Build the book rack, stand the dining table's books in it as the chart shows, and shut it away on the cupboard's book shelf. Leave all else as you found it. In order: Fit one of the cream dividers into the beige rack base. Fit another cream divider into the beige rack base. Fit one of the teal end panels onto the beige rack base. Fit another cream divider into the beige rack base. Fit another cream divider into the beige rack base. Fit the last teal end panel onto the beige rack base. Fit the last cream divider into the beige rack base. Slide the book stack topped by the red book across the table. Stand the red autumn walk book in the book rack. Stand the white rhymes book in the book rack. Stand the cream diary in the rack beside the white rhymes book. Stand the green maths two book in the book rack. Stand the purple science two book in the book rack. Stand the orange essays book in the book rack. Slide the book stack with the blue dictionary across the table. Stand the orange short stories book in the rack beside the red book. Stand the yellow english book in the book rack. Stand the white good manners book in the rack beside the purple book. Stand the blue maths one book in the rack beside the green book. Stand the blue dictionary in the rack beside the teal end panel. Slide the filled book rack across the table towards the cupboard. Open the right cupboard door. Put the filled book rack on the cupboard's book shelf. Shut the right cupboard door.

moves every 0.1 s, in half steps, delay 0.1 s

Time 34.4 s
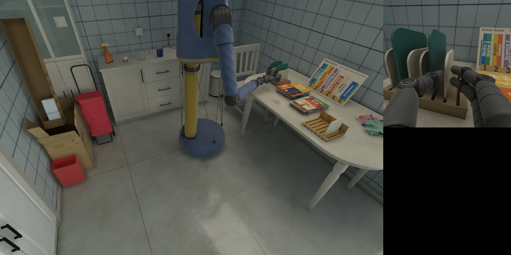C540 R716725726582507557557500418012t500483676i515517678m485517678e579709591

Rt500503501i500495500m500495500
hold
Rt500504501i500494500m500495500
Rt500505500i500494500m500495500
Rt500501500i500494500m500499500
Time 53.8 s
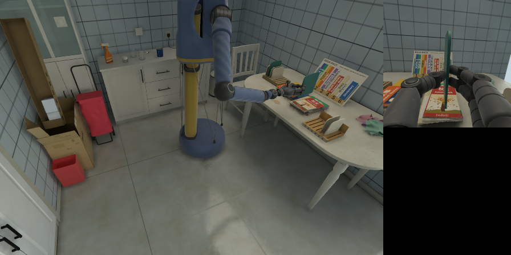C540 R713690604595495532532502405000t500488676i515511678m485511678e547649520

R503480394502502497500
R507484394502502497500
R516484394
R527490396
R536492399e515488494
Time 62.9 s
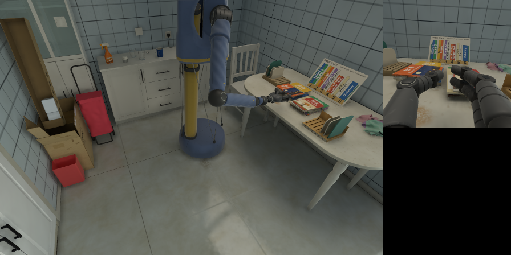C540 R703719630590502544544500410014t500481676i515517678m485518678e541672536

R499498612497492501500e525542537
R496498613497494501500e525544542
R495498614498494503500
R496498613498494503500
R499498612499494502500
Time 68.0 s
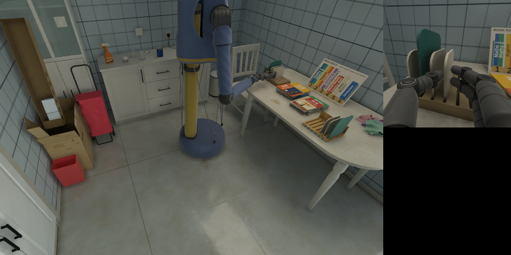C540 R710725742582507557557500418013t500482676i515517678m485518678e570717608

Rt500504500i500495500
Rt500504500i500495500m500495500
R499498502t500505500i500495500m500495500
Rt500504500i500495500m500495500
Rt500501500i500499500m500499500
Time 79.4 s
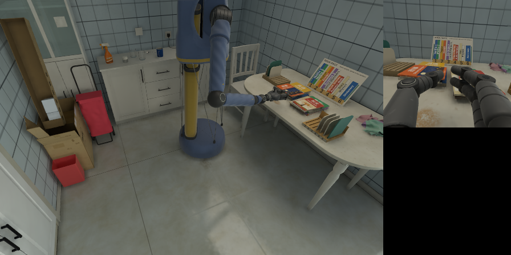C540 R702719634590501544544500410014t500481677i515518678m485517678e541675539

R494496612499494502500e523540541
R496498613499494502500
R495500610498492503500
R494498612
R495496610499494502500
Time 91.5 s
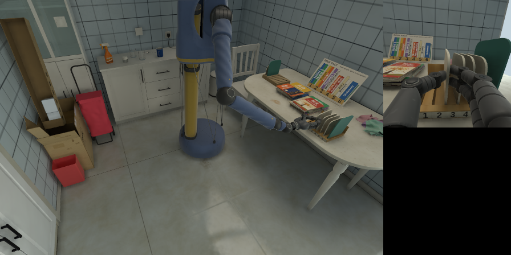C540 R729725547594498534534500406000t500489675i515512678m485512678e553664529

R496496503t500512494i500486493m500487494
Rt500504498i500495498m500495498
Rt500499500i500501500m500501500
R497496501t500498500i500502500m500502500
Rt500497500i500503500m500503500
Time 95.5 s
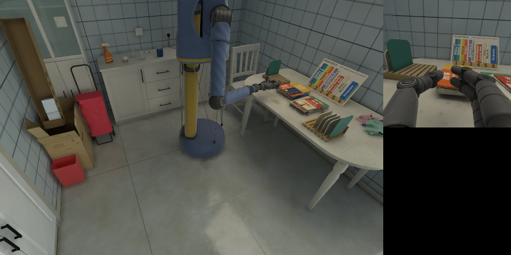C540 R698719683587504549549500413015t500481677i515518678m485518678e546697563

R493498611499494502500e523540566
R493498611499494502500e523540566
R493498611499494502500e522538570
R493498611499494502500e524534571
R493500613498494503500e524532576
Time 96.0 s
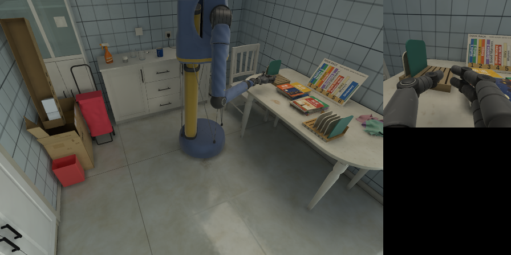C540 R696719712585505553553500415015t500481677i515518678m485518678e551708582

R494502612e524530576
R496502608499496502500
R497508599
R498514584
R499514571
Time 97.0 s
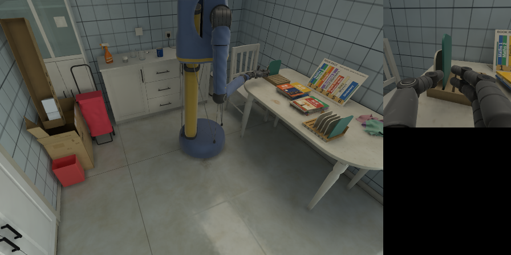C540 R695724751583507555555500417015t500481677i515518678m485518678e559719615

Re502500501
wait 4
R499498502
R499500502
hold
hold
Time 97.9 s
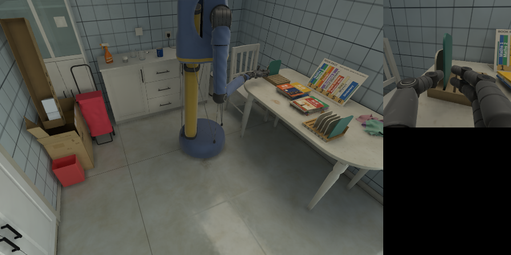C540 R695724751583507555555500417015t500481677i515518678m485518678e559719616

hold
R509498512
R522500522
R528500527
R525502525498502499500
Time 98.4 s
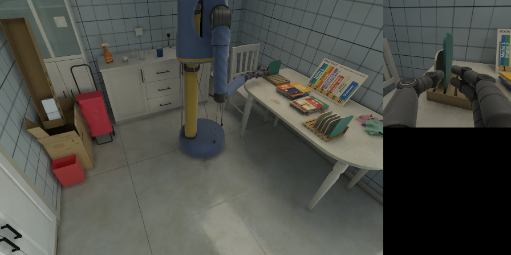C540 R699725754583507555555500417015t500481677i515518678m485518678e561720618

R525498525
R523500524
R514498515499502502500
hold
R499498502
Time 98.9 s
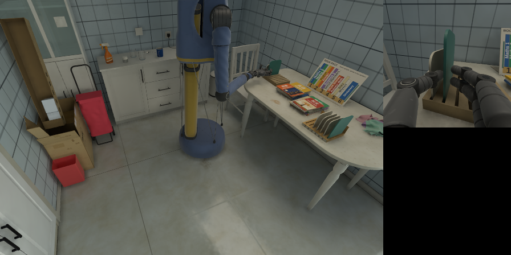C540 R704725759584507554554500416014t500481676i515518678m485518678e565721625

Rt500504500i500496500m500496500
Rt500505500i500495500m500495500
Rt500505500i500495500m500495500
Rt500505500i500495500m500495500
Rt500501500i500495500m500495500
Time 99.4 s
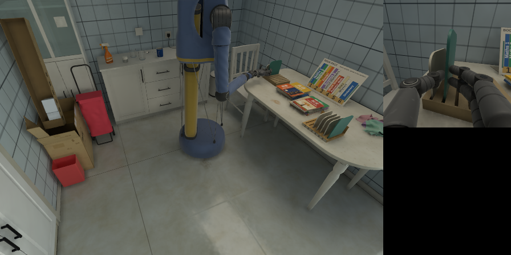C540 R704725759584507554554500416006t500485677i515514678m485513678e565721626

Rt500501499i500499499m500499499
Rt500509496i500493497m500494497
Rt500518491i500488494m500489494
Rt500522489i500484493m500484493
hold
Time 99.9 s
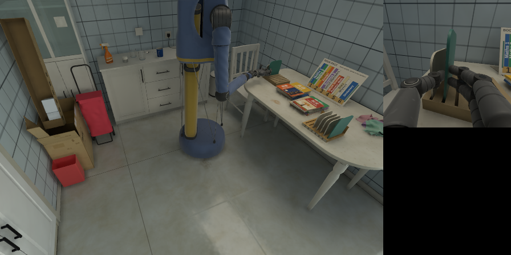C540 R704725759584507554554500416001t500487676i515511678m485511677e565721626

Ri500484493
hold
hold
R498470503
R497442501
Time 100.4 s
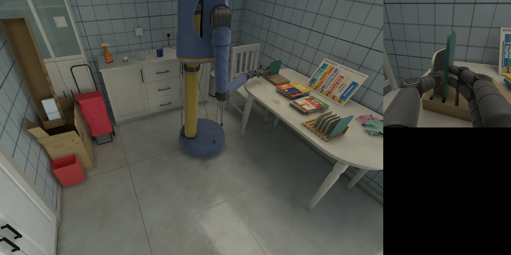C540 R704725759584508553554500416001t500488676i515511678m485511677e565721626

R495432493501506498500e495502504
R493440480502516497500e479504518
R489450466503526495500
R489462450502532492500
R491478426502524492500
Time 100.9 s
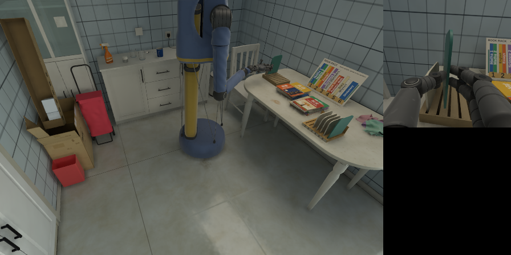C540 R703710753590505542542500409000t500489675i515512678m485511678e561721630

R498488402e471496445
R504496387502504497500e485488409
R504498387t500518492i500483492e488484404
R503498389502502497500e488480404
R504500392e488478404
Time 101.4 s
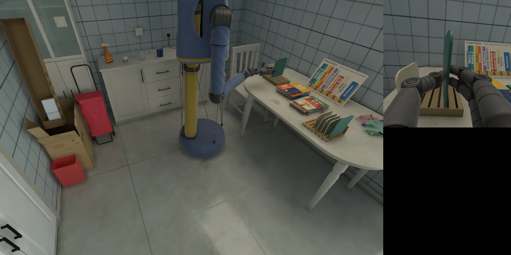C540 R704708726594502535535500406000t500489675i515512678m485511678e553720616

R504498392502502497500e487472405
R504498392e484468406
R505498390500502496500e486466407
R505500390m500483492e485464409
R503498389e484460411
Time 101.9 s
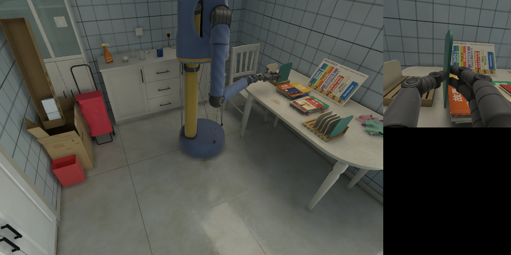C540 R705708700594500534534500406000t500489675i515512678m485511678e549712591

R502498391501502498500e483456412
R504500392502502497500e485452416
R505498390e483450419
R505498390e484450422
R505498390502502497500e484448427
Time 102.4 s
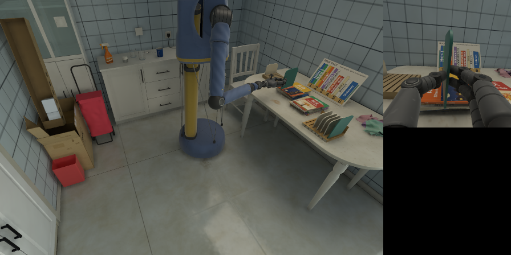C540 R707709667594498533533500406000t500489675i515512678m485511678e545701568

R503500389e484446431
R502498391e484446434
R504498392499502497500e485448437
R505498390e487446442
R505498390502502497500e487446446
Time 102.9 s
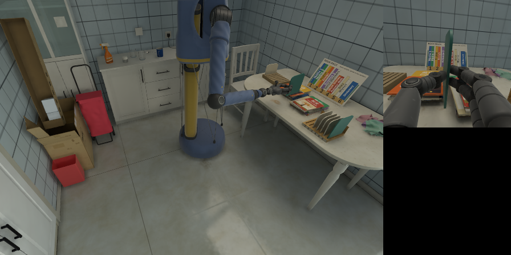C540 R709709638595497533533500405000t500489675i515512678m485511678e542686550

R505496390502502497500e488448452
R504500392e488452456
R504498392501502498500e489452459
R502498391502502497500t500517492i500482491e491454463
R503498389e492456466
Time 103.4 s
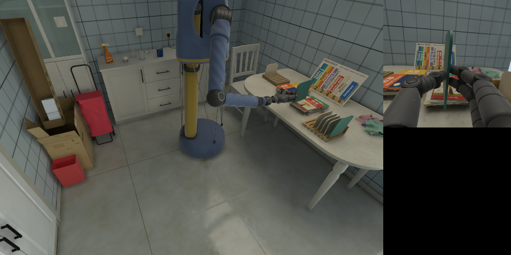C540 R710710608595495532532501405000t500489675i515512678m485511678e539673537

R505498390499502497500e493462471
R506498391499504497500e496468475
R510504397e501476482
R515510405501502498500e508488491
R521514413e514498499
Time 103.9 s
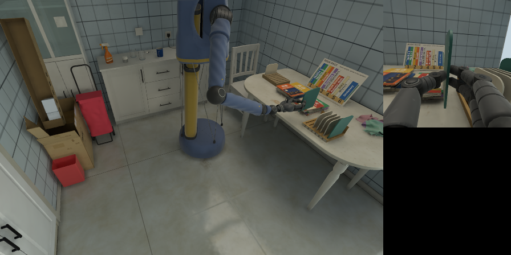C540 R713711580595493531531501405000t500489675i515512678m485511678e538662529

R524520424e519508504
R523520439e519512506
R519516451e519512506
R512510466
R510504478
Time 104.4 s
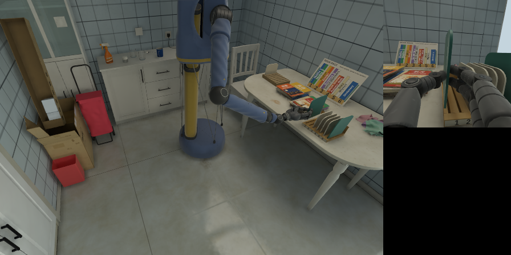C540 R719717562595492531531501405000t500489675i515512678m485511678e542663529

R505502487
hold
hold
R499496502
hold
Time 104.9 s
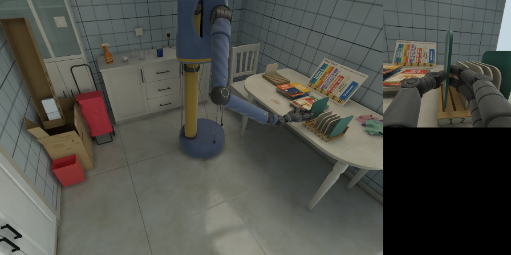C540 R720718560595493530530501405000t500489675i515512678m485511678e543663529

hold
hold
hold
R498494503501500498500
hold
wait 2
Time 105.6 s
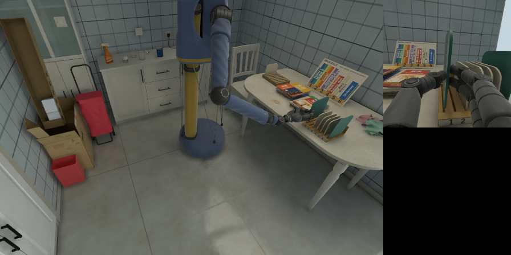C540 R720717560595492530530501405000t500489675i515512678m485511678e543664529

R504506509497496496500
R507516516497494494500
R507520513498496495500
R499518506
R494516499499500502500
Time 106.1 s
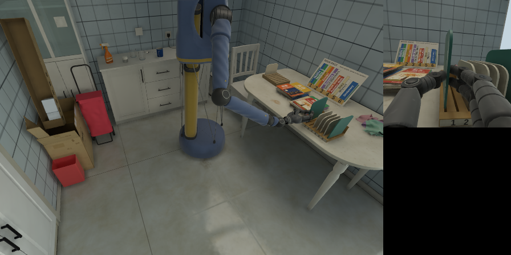C540 R722720562594490533533499406000t500489675i515512678m485511678e546667532

R491512500497500505500t500516493i500481491
R496506500495500509500
R501500503496500511500
R503498504
R499498502498500503500
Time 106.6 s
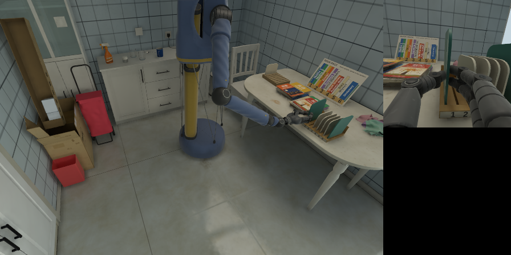C540 R721724562594497533533499406000t500489676i515511678m485511678e546665530

hold
Ri500482491m500482491
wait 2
Rt500509496i500491496m500491496
Rt500501500i500500501m500500501
Rt500499500i500501500m500502500
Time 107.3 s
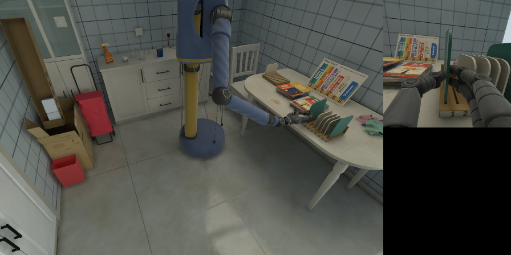C540 R721724562594497533533499406000t500488676i515511678m485511678e546664530

Rt500497500i500502500m500502500
Rt500496499i500503499m500503499
Ri500504499m500504499
Rt500497500
Rt500498501m500502500
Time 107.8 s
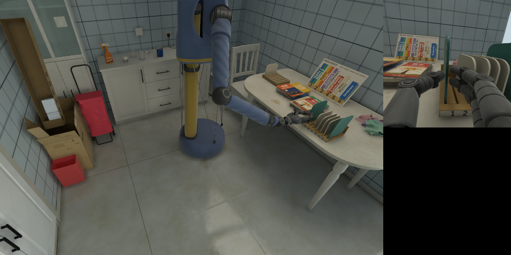C540 R721724561594497533533499406009t500484676i515515678m485515678e546664529

Rt500498501i500502501
R496496503
R481496496
R457494487e476480486
R438488500e462470481
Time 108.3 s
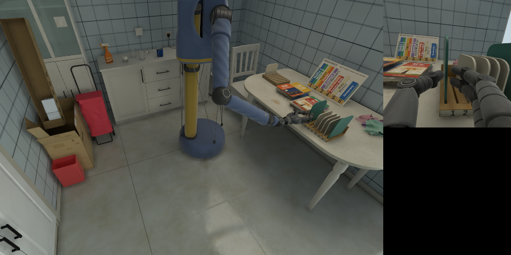C540 R720724561594498533533499406014t500481676i515518678m485517678e545664529

R434478536e456470484
R443472573e460482494
R457472597e469496501
R469480609e481512510
R480488613500500500500m500501500e490524517
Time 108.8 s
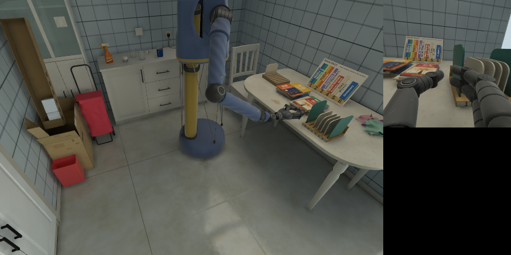C540 R706720572594498533533499406014t500481676i515518678m485517678e535657525

R485494616
R490496616499498502500
R490498616
R491498614e505544532
R490498616499498502500e507546536
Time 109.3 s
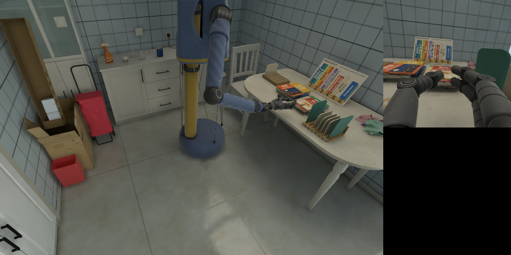C540 R702718602595499533533499405014t500481676i515518678m485518678e533666532

R491496617e505548540
R491498614501500503500e505552544
R491500614e507552548
R491498614499498502500
R491498614499498502500
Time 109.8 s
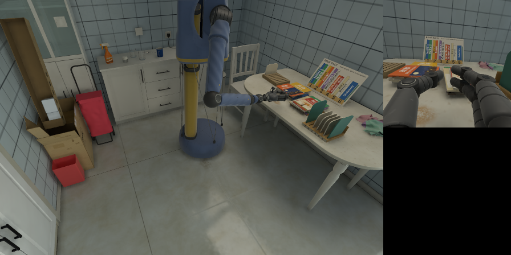C540 R699719632595501533533499405014t500481676i515518678m485518678e534680544

R490498616
R490498616499500502500e508556564
R490500616e511554566
R492498615499498502500
R492498615499498502500
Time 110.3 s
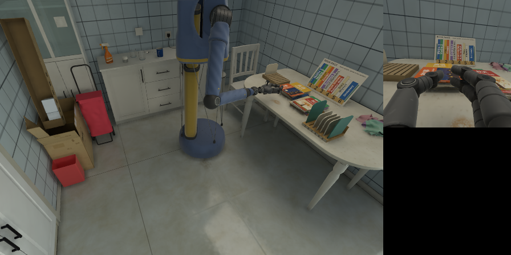C540 R697719661595502533533499405014t500481676i515518678m485518678e536696562

R490498616
R488498615501500503500e509546581
R490498616e511542582
R491498614499500502500e511540587
R491498614499498502500e509538590
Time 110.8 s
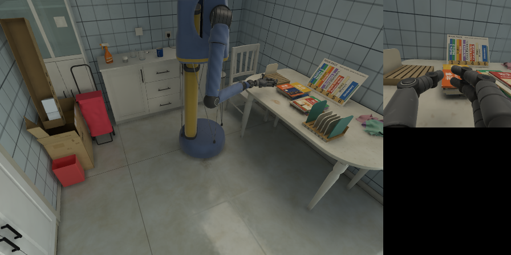C540 R694719691594504533533500406014t500481676i515518678m485518678e538709584

R491500614e509534590
R490500616499500502500e510530593
R491498614498500503500
R490498616
R492500615e509520597
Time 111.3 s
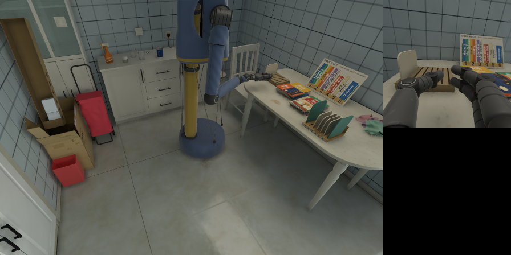C540 R692719721594505533533499406014t500481676i515518678m485518678e540718610

R492502615501500503500e512516596
R495506607e515512591
R498510598
R500514581
R502514565
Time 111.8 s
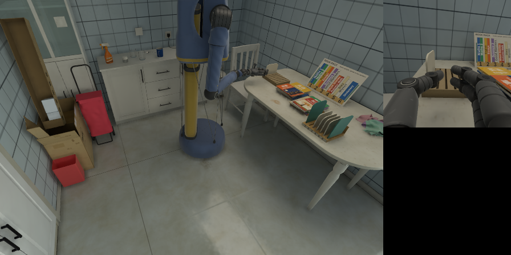C540 R691721749594507533533500405014t500481676i515518678m485518678e543722636

R501512551
R500508537
R501504523
R500502512
R499500506
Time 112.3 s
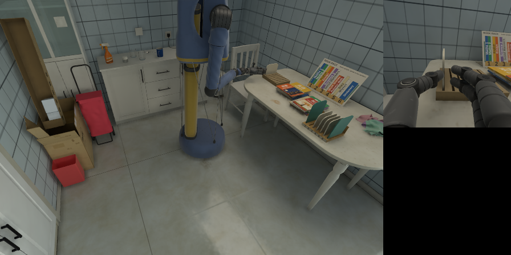C540 R691724761594507533533500405014t500481676i515518678m485518678e544722647

hold
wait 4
R499500502
hold
R499500502
hold
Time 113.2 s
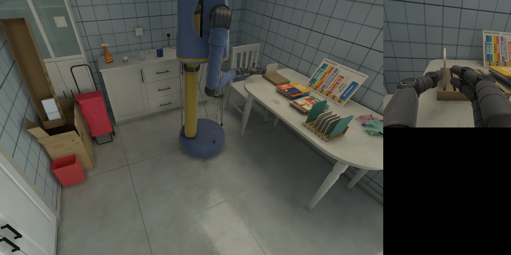C540 R692725762594507533533500406014t500481676i515518678m485518678e544722647

hold
R509498508
R522500515e525502512
R529500518e531500518
R529500518e528500520
R526500519e524498523
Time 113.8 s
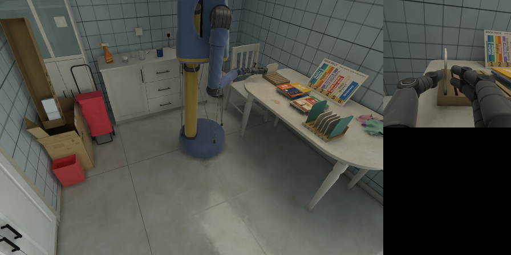C540 R696725765594507533533500406014t500481676i515518678m485518678e548722649

R525498516e523500520
R516496512500502500500e517500514
Re508500507
hold
Rt500504500i500495499m500497500
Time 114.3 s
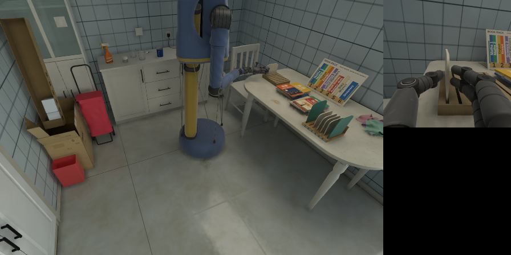C540 R701725767595507532532500405014t500481676i515518678m485518678e553722654

Rt500505500i500494499m500496500
Rt500505500i500495500m500496500
Rt500505500i500496500m500496500
Rt500505500i500496500m500496500
Rt500499500i500499500m500499500
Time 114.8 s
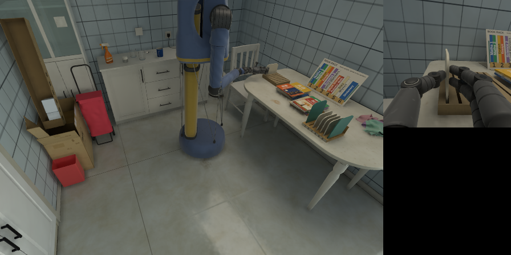C540 R701725767595507532532500405004t500487677i515512678m485514678e553722654

Rt500507496i500494497m500495497
Rt500516492i500488494m500489495
Rt500522489i500484493m500484493
hold
Rt500520490
Ri500484493
hold
R499494502
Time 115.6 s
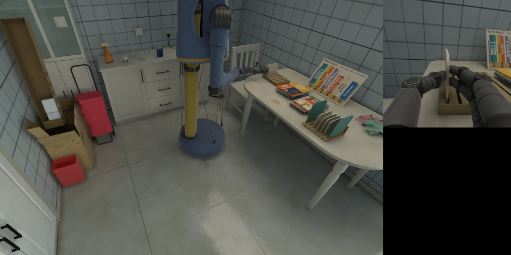C540 R701725767595507532532500405000t500489676i515511677m485512677e553722654

R499470502
R498444499
R494428483499498497500
R490430460500498496500e498502455
R491440431501498494500e496502429
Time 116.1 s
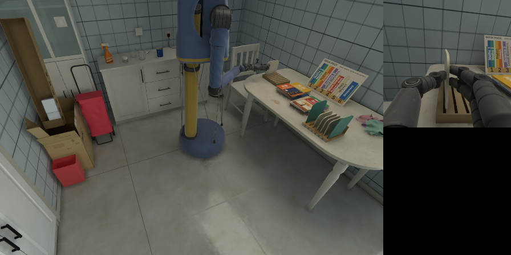C540 R700714765594506533533500406000t500489676i515511677m485512677e552722653

R495452407504498493500e493500411
R500466394e491498403
R504474392500500496500e493494402
R507478394500502496500e494490405
R507478394e493486402
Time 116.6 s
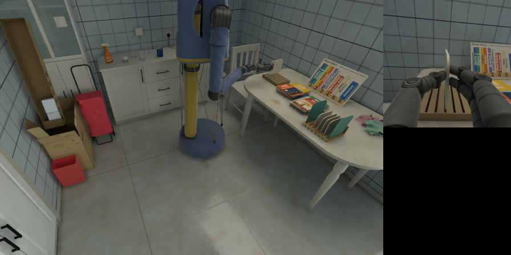C540 R700704742594503534534500406000t500489676i515511678m485512677e550722631

R505476393502500497500e493484402
R505476393502500497500e492480401
R506476391e493476402
R506476391500502496500e493470402
R505478393e492466401
